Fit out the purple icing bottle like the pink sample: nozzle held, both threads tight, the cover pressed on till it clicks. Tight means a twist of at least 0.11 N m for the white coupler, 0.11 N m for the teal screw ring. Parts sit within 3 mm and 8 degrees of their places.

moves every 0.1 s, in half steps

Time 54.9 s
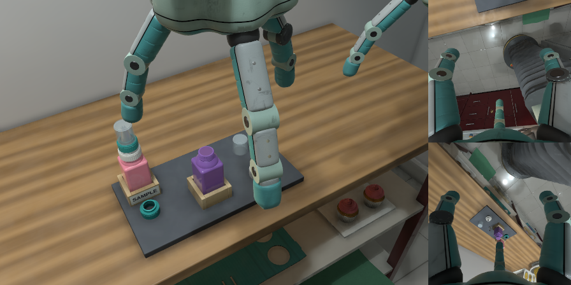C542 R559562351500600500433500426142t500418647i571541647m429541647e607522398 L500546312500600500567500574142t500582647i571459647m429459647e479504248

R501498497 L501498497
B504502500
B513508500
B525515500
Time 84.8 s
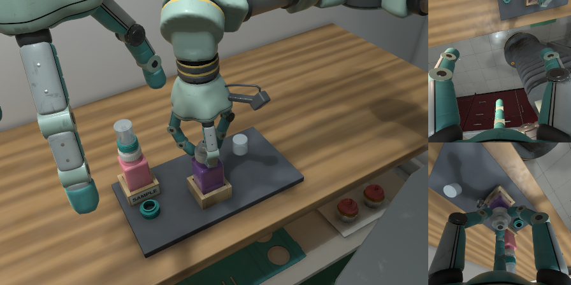C542 R491607368500600500425500434032t500477646i522511646m480513646e555547397 L470544311500600500567500574142t500582647i571459647m429459647e450503246

R502496499500572500500t500517492i477489488m520485488
R504496499500568500500t500519491i474489486m522483486
R502498499500500500500t500520490i472489485m523482485
hold
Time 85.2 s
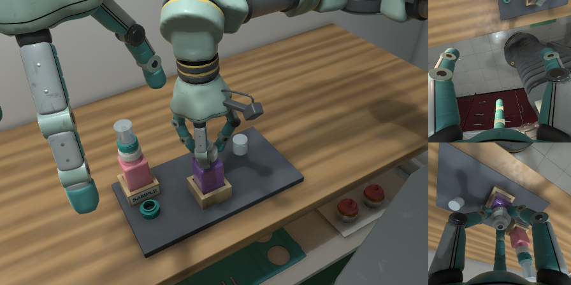C542 R491607369500600500412500452031t500477646i522511646m480513646e555549396 L470544311500600500567500574142t500582647i571459647m429459647e450503246

Rm522482485
hold
hold
R502496499t500519491i476487486m523485486
Rt500509497i488494495m512492495
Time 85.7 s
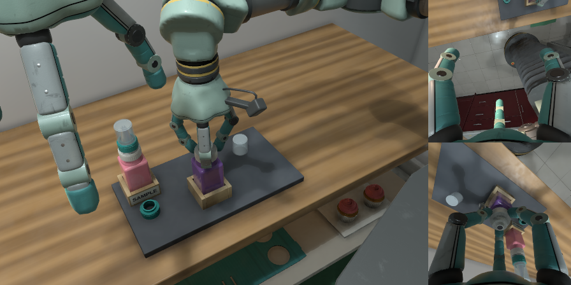C542 R491607368500600500416500445031t500477646i521513646m479511646e555549396 L470544311500600500567500574142t500582647i571459647m429459647e450503246

Rt500499500i500500501m500500501
Rt500498500i501501500m499501500
Rt500498500i502501500m498501500
Rt500497499i503502499m497502499
Rt500495500i504503500m496503500
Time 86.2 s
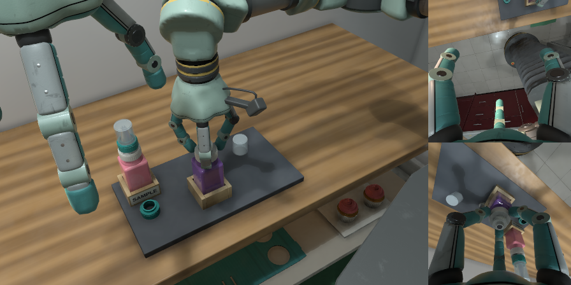C542 R491607368500600500416500445038t500473646i523514646m476513646e555548396 L470544311500600500567500574142t500582647i571459647m429459647e450503246

Ri504502500
hold
R504490499
R504476499i500499500m501500500
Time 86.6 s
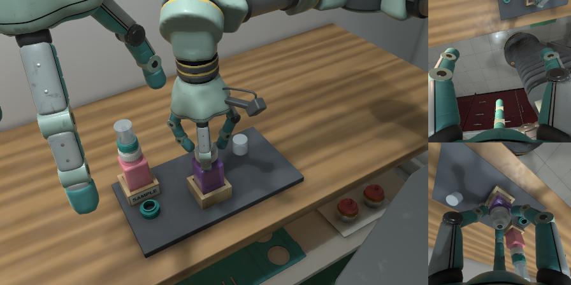C542 R491607368500600500416500445046t500469646i527516646m473515647e555548396 L470544311500600500567500574142t500582647i571459647m429459647e450503246

R503454501500496500500t500505500i496498500m504498500
R504432505501490502500
R504430513499472503500i496498500m504498500
R506442523497448505500t500505500i496498500m504498500
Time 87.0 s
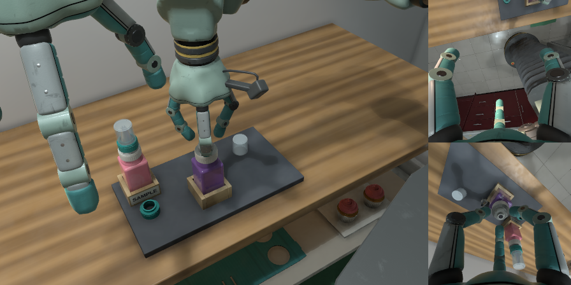C542 R491601369500600500418500443038t500473646i524514646m476513647e556543397 L470544311500600500567500574142t500582647i571459647m429459647e450503246

R506470536496422506500i496498500
R505494547494402506500t500503499i496498499m504498499
R505528553491392505500t500509496i488493494m513493494
R506562555491386505500t500504499i496497498m505497498
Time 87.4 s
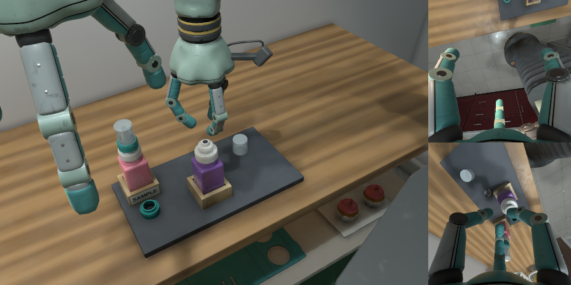C542 R491596374498600497448496415029t500478646i520512646m481511646e560539399 L470544311500600500567500574142t500582647i571459647m429459647e450503246

R506594549491396503500t500508498i491494496m510494496
R506614542492410503500t500495503i506503504m494503504
R506608530494436502500m493504503
R504586518496460501500
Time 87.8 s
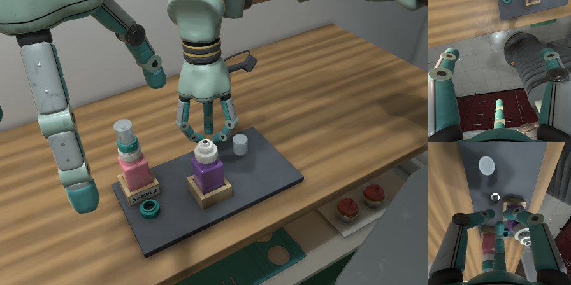C542 R491613383501600490504490401022t500480646i517509646m484509646e561547400 L470544311500600500567500574142t500582647i571459647m429459647e450503246

R503556508
Rt500499500i501501500
hold
hold
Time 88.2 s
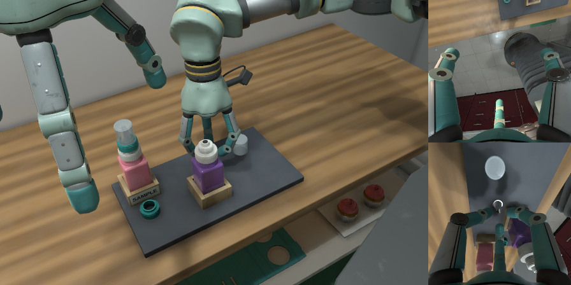C542 R492620384501599489512489401029t500478647i520511647m480511646e560551399 L470544311500600500567500574142t500582647i571459647m429459647e450503246

hold
hold
R502514499
R504528499
R504538499
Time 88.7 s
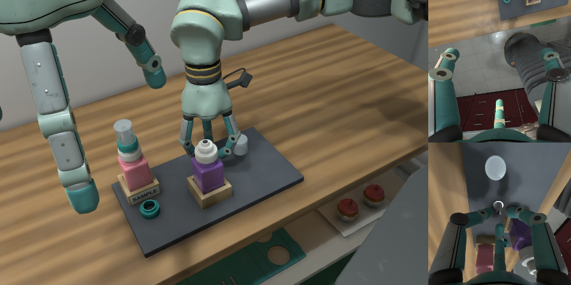C542 R491621384501599489512489401029t500477647i520511647m480511646e560552399 L470544311500600500567500574142t500582647i571459647m429459647e450503246

R504536499
R503530497
R501522497
R501518497
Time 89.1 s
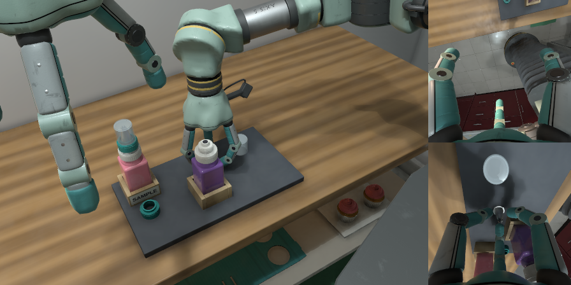C542 R492627384501599489512489401029t500477647i520511647m480511646e560555399 L470544311500600500567500574142t500582647i571459647m429459647e450503246

R502514499
R502510499
hold
hold
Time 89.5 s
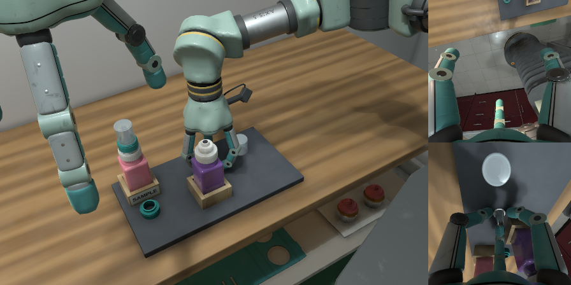C542 R492630384501599489512489401029t500477647i520511647m480511646e560557398 L470544311500600500567500574142t500582647i571459647m429459647e450503246

Rt500505500i496498500m503498500
Rt500512500i490494500m510494500
Rt500507500i494497500m506497500
Rt500504498i494497497m506497498
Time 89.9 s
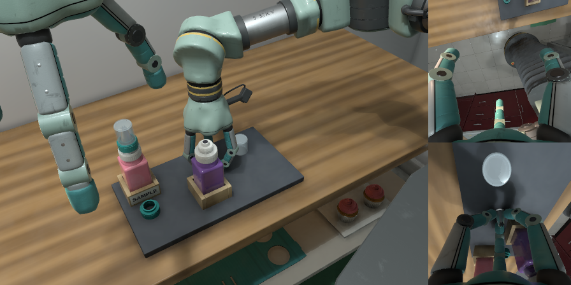C542 R492630384501599489512489401014t500486647i514508647m486508647e560557398 L470544311500600500567500574142t500582647i571459647m429459647e450503246

Rt500501500i499499500m501500500
Rt500504499i495497498m504498498
Rt500508497i491495496m508495496
Rt500509496i488493494m512493494
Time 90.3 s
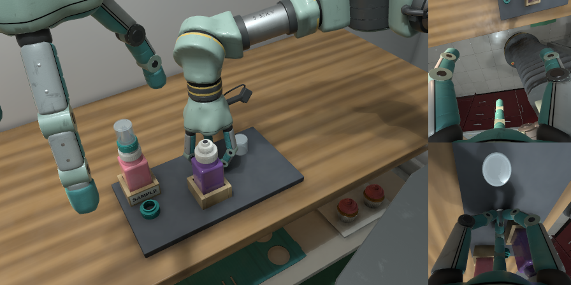C542 R492630384501599489512489401012t500487646i512507646m487507646e560557398 L470544311500600500567500574142t500582647i571459647m429459647e450503246

hold
hold
R504482499i489494494
R503462497500498500500t500508496m511495494
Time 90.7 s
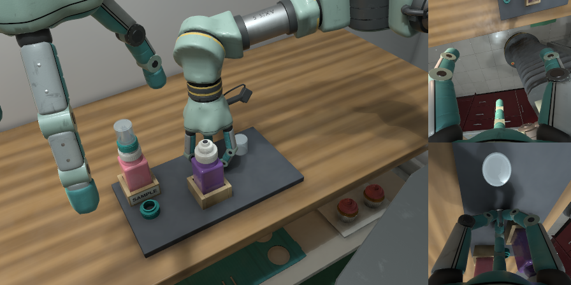C542 R492629384501599489512489401011t500488646i512507646m488506646e560557398 L470544311500600500567500574142t500582647i571459647m429459647e450503246

R503426495500490500500
R501392491500480500500
R500360481500454500500
R501344472500426500500
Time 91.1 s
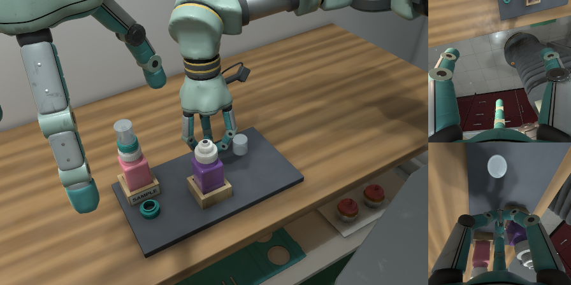C542 R491615383502599490522490403010t500488646i512507646m488507646e560547399 L470544311500600500567500574142t500582647i571459647m429459647e450503246

R499350460500396500500
R500370454502376499500
R498406450502366499500
R498440448501362497500
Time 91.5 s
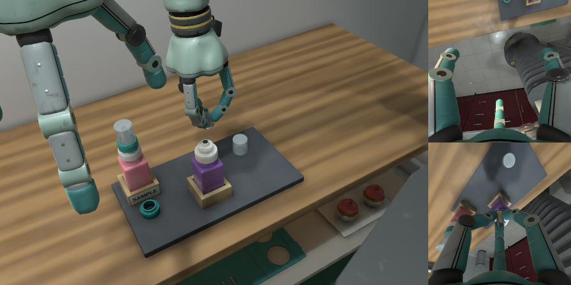C542 R491594377507600493573490432010t500488646i512507646m488507646e556530396 L470544311500600500567500574142t500582647i571459647m429459647e450503246

R499470452499364498500
R500486454499374498500
R501494464500400500500
R502496474500428500500
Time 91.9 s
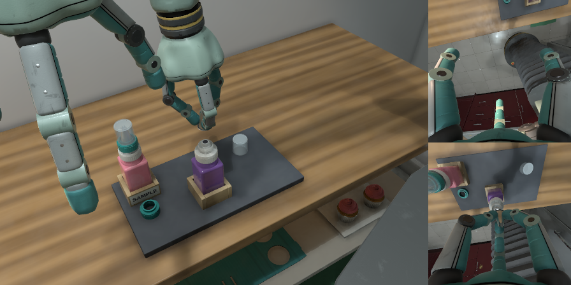C542 R490591370510599500599490494010t500488646i512507646m488507646e551524391 L470544311500600500567500574142t500582647i571459647m429459647e450503246

R503496484500458500500
hold
hold
hold
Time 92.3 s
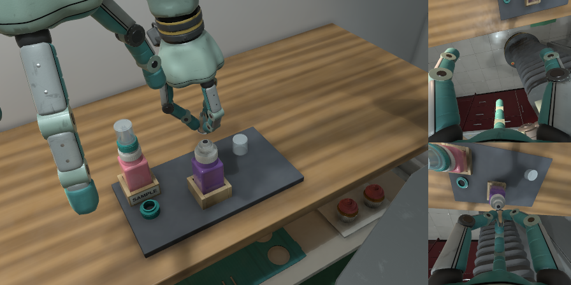C542 R490591368510599502599489512010t500488646i512507646m488507646e551522390 L470544311500600500567500574142t500582647i571459647m429459647e450503246

hold
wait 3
R504498501i488495494m511496495
hold
hold
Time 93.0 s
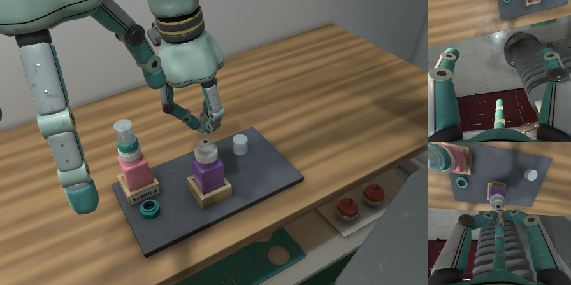C542 R491591368510599502599489512011t500488646i512507646m488507646e551522390 L470544311500600500567500574142t500582647i571459647m429459647e450503246

hold
R502514499498498501500
R502530499
R503536501496500501500
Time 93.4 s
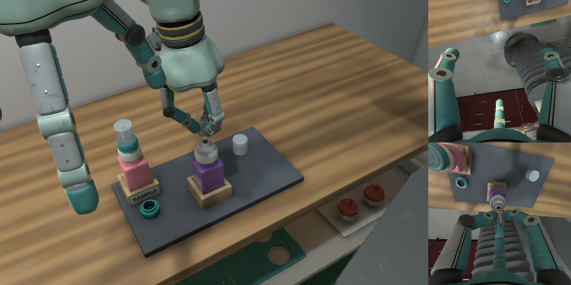C542 R490594368510599501599490513011t500488646i512507646m488507646e551524391 L470544311500600500567500574142t500582647i571459647m429459647e450503246

R503532501
R503522501499500503500
R504516499
R504514499
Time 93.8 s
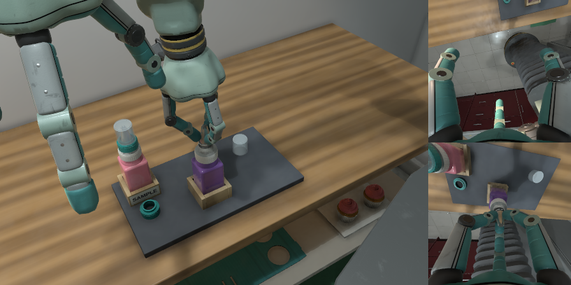C542 R491598368510600500599490513011t500488646i512507646m488507646e551527392 L470544311500600500567500574142t500582647i571459647m429459647e450503246

R504514499
R502510499
hold
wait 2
Rt500506498i491496496m509497496
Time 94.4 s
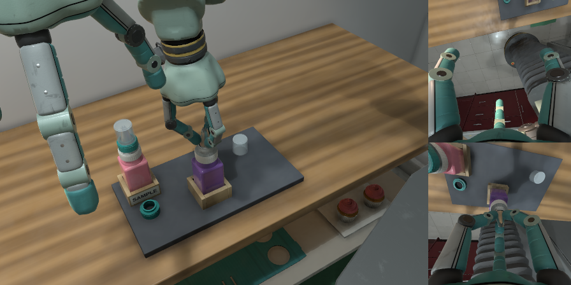C542 R490599368509600500599491513011t500488646i512507647m488507646e551528392 L470544311500600500567500574142t500582647i571459647m429459647e450503246

Rt500502499i497499499m503499499
R504502499t500499500i501500500m499500500
Rt500498500i502501500m498501500
Rt500497500i503502500m497502500
Rt500496500i503502500m497502500
Rt500496500m497502500
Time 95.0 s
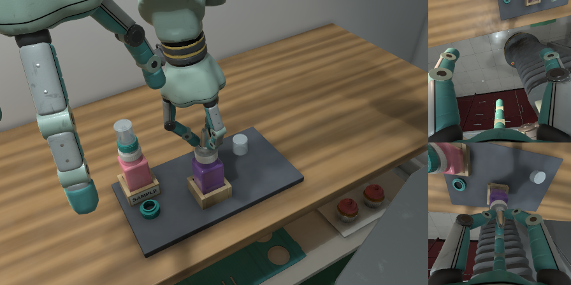C542 R490600368509600500599491513018t500484646i515509647m485509646e551528392 L470544311500600500567500574142t500582647i571459647m429459647e450503246

Rm499501500
Rt500498500m499500500
Ri501500500
R502496499500498500500t500495500i504502500m497502500
R497486497500490500500t500491500i508504500m493504500
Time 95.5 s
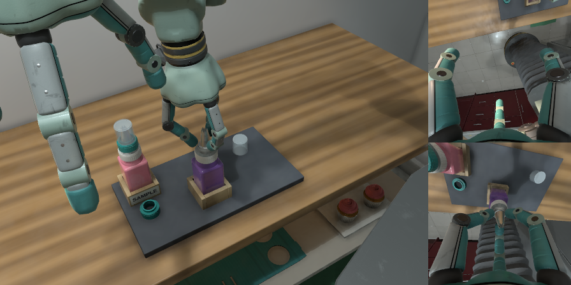C542 R491600368509600500599491513022t500481646i517510647m483510646e551528392 L470544311500600500567500574142t500582647i571459647m429459647e450503246

R490472495500474500500m493504500
R477454489500448500500
R465444484498420501500
R455452479497396499500
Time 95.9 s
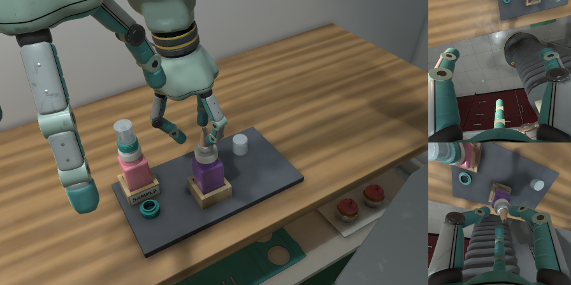C542 R487594367509600502593491535039t500472646i524514647m476514647e548524389 L470544311500600500567500574142t500582647i571459647m429459647e450503246

R448466477497382499500
R445482474497374499500
R443490475497370499500
R443496475497368499500
